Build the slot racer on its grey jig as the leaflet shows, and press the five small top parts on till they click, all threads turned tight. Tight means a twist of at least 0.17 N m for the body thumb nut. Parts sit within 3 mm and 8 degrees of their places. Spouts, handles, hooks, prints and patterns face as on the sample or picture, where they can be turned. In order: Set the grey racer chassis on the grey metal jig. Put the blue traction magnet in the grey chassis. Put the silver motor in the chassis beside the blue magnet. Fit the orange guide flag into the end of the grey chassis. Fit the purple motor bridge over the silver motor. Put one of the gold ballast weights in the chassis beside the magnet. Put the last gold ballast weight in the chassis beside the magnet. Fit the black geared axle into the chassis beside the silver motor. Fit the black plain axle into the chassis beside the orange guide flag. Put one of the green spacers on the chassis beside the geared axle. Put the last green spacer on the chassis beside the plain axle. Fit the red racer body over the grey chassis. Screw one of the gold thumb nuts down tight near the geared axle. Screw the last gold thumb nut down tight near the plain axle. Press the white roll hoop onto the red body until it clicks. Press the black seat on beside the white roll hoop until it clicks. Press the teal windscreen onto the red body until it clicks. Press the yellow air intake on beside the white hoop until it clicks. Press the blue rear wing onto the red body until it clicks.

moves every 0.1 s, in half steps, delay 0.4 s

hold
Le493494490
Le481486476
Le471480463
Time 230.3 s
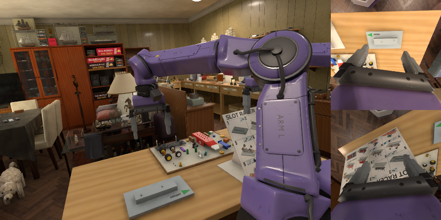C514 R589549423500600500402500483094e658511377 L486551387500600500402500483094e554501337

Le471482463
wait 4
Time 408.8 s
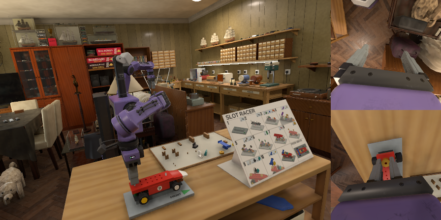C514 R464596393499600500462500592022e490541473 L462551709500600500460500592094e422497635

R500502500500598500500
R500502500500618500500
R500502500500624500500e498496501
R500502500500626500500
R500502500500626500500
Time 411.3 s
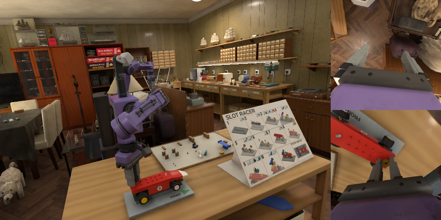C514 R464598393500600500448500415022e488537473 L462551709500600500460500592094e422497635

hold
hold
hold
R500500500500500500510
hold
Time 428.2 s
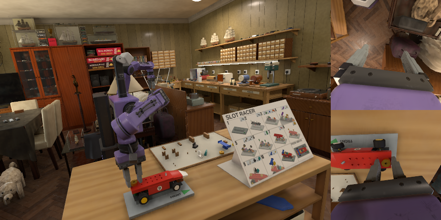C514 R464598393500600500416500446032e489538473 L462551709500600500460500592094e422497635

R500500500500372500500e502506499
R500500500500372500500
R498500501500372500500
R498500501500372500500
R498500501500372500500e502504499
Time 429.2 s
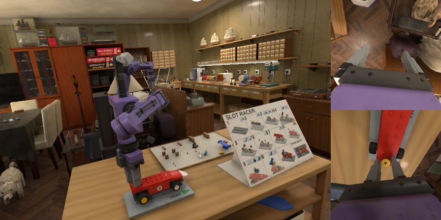C514 R464598393500600500577500436032e489538473 L462551709500600500460500592094e422497635

R500500500500372500500e504506498
R500500500500372500500
R500500500500372500500
R500500500500372500500e503504501
R500500500500372500500
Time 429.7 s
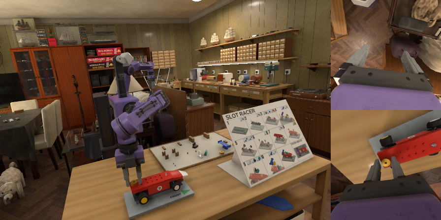C514 R464598393500600500595500530032e489539472 L462551709500600500460500592094e421498635

R500498500500374500500e505508502
R500498500500372500500
R500500500500372500500
R500500500500372500500e505510502
R500500500500374500500
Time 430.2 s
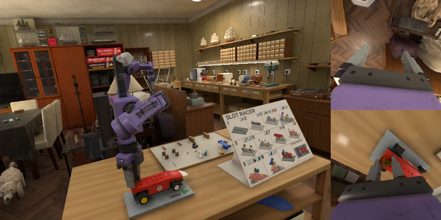C514 R464598392500600500527500596032e490540472 L462551709500600500460500592094e422497635

R498500501498374501500
R500500500500386500500
R501500502500408500500
R500500500500440500500
hold
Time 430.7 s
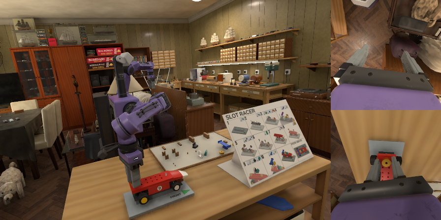C514 R464598392499600500434500575032e490542472 L462551709500600500460500592094e422497635

R500500500500490500500
hold
R500500500500500500486
hold
hold
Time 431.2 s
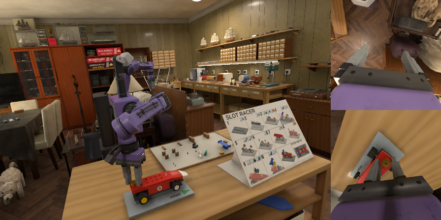C514 R464598392500600500405500530032e491542472 L462551709500600500460500592094e422497635

hold
R501500502500508500500
R501500502500524500495e504508500
R500502500500554500500
R500502500500588500500
R500502500500612500500
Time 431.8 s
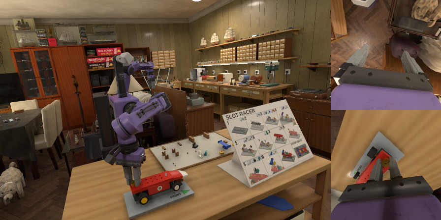C514 R464598392499600500405500530022e491542472 L462551709500600500460500592094e422497635

R500502500500624500500
R500502500500626500500e498496501
R500502500500628500500
R502502499500628500500
R502502499500628500500e498498501
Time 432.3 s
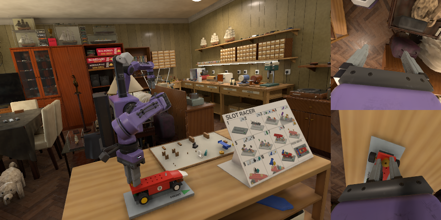C514 R464598393499600500429500570022e491542472 L462551709500600500460500592094e422497635

R502502499500628500500
R502502499500628500500
R502502499500628500500e498496501
R502500499500628500500
R502500499498628501500
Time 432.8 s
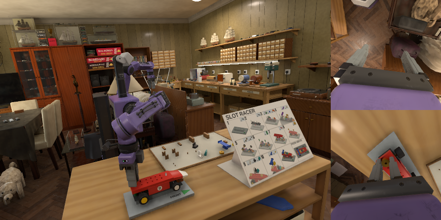C514 R464598393499600501520500598022e490540472 L462551709500600500460500592094e422497635

R502500499498628501500e501498502
R500500500500628500500
R500500500500628500500
R500500500500628500500e498498501
R500500500500628500500
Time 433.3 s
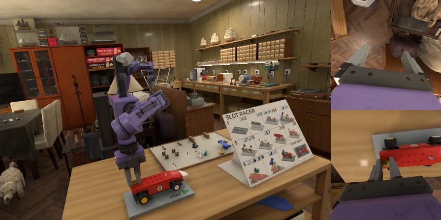C514 R464598393500600501593500536022e489539472 L462551709500600500460500592094e422497635

R500500500500628500500
R500500500500628500500e501498502
R500500500500628500500
R500500500500626500500
R500500500498626501500e501498502
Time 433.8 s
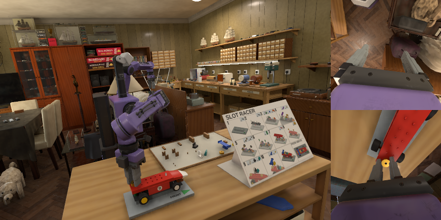C514 R464598393500600501581500442022e489539472 L462551709500600500460500592094e421497635

R500500500500628500500
R500500500500628500500
R500500500500628500500e503500501
R500500500500614500500
R500500500500590500500
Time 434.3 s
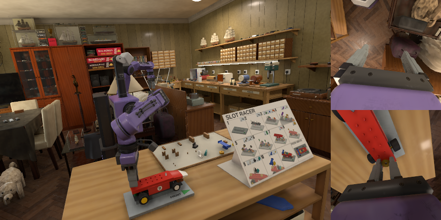C514 R464598393501600500496500400022e489538473 L462551709500600500460500592094e422497635

R500500500500560500500
hold
hold
R500500500500502500500
hold
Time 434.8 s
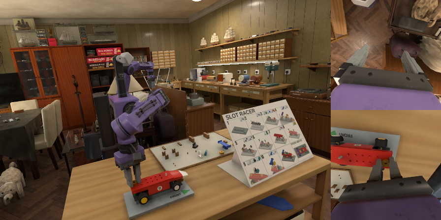C514 R464598393500600500418500442022e489538473 L462551709500600500460500592094e422497635

hold
R500500500500500500510
hold
hold
hold
R500498500500490500500
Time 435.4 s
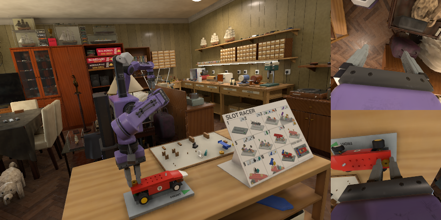C514 R464598393500600500411500454022e489537473 L462551709500600500460500592094e422497635

R500498500500476500500
R500498500500446500500e503504501
R500500500500414500500
R500500500500388500500
R500500500500376500500e500504500
R500500500500372500500
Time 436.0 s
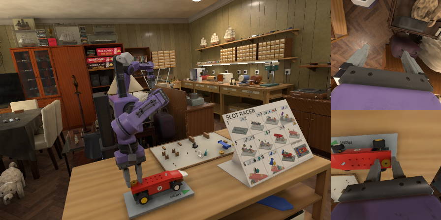C514 R464598393500600500414500449032e488537473 L462551709500600500460500592094e422497635

R498500501500372500500
R500500500500372500500e502504499
R500498500500374500500
R500500500500374500500
R498500501500372500500e502504499
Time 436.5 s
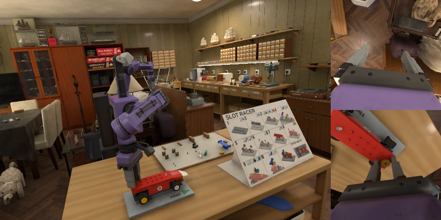C514 R464598393500600500478500402032e489538473 L462551709500600500460500592094e422497635

R498500501500372500500
R498500501500372500500
R500500500500372500500e502504499
R500500500500372500500
R500500500500372500500e504508498
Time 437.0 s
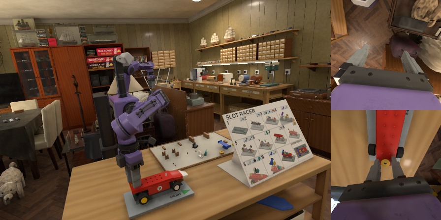C514 R464598392500600500570500429032e489538473 L462551709500600500460500592094e422497635

R500500500500372500500
R500500500500372500500
R500500500500374500500e503506501
R501498502500374500500
R498498501500372500500
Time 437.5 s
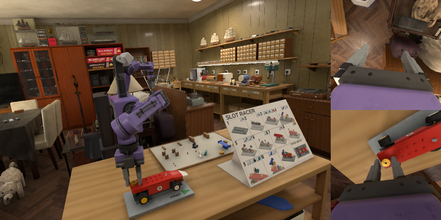C514 R464598393500600500598500520032e489539472 L462551709500600500460500592094e422497635

R500498500500372500500e505506502
R500500500500372500500
R500500500498372501500
R500502500500372500500e505508502
R500500500500372500500
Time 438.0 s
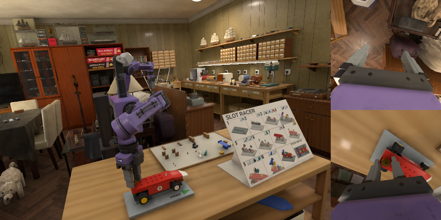C514 R464598393500600500537500593032e489540472 L462551709500600500460500592094e422497635

R500500500500372500500
R500500500500386500500
R500500500500410500500e503506501
R500500500500442500500
R498500501500470500500
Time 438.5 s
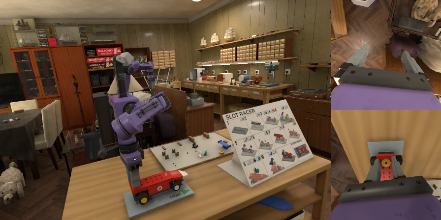C514 R464598393500600500442500581032e490542472 L462551709500600500460500592094e422497635

hold
hold
R500498500500500500486
hold
hold
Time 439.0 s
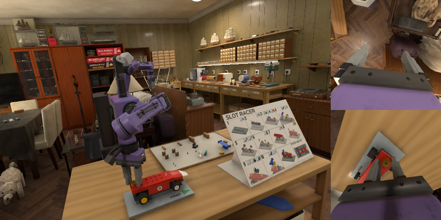C514 R464598392500600500405500530032e491542472 L462551709500600500460500592094e422497635

hold
R501500502500510500495
R501500502500526500500
R500502500500554500500
R500502500500586500500
R500502500500612500500e498496501
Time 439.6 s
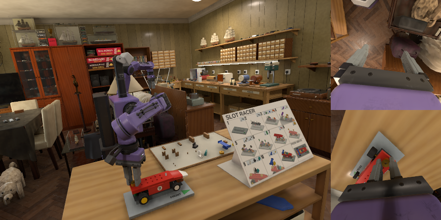C514 R464598392500600500404500529022e491542472 L462551709500600500460500592094e422497635

R500502500500624500500
R502502499500626500500e501500502
R502502499500626500500
R502502499500628500500
R502500499500628500500e498498501
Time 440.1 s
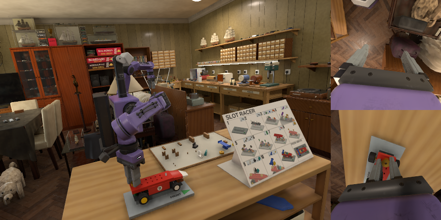C514 R464598393500600500429500570022e490541472 L462551709500600500460500592094e422497635

R502500499500628500500
R502500499500626500500
R502500499500626500500
R502500499500628500500e500500500
R502500499500628500500
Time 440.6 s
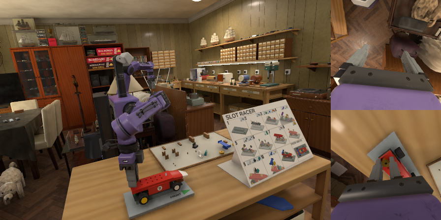C514 R464598393500600500520500598022e490540472 L462551709500600500460500592094e422497635

R502500499500628500500
R500500500498626501500
R500500500498628501500e501498502
R500500500500628500500
R499500498500628500500
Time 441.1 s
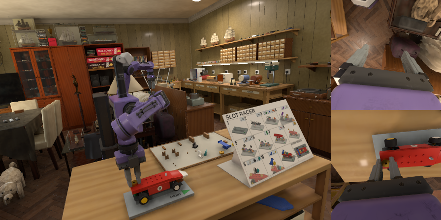C514 R464598393500600501593500537022e489540472 L462551709500600500460500592094e422497635

R499500498500616500500
R499500498500596500500e501500502
R500500500500578500500
R500500500500570500500
R500500500498568501500
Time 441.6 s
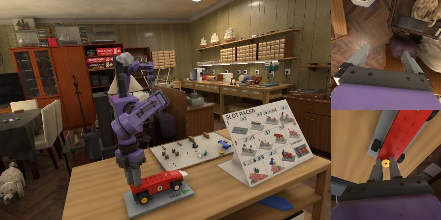C514 R464598393500600501582500443022e489539472 L462551709500600500460500592094e422497635

R500500500498568501500
R500500500500554500500
R499500498499532498500
hold
hold
